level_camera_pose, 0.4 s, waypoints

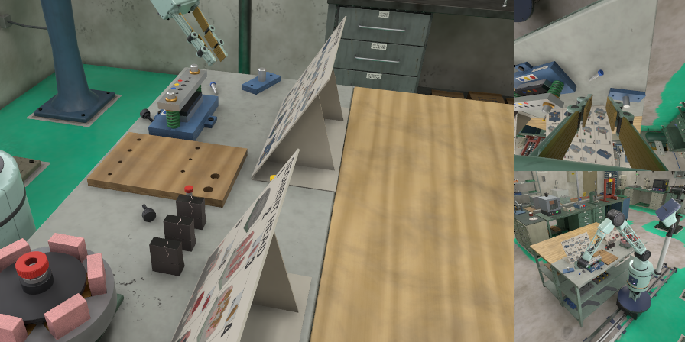R -113 559 1446, 57 70 -43, 61 -1 79, 36. Base. Camera 1515, 1 56 83, 100 -2 0
R472640611557570457561499579036 B500500500

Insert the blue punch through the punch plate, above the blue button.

R471641613544546423587500550036
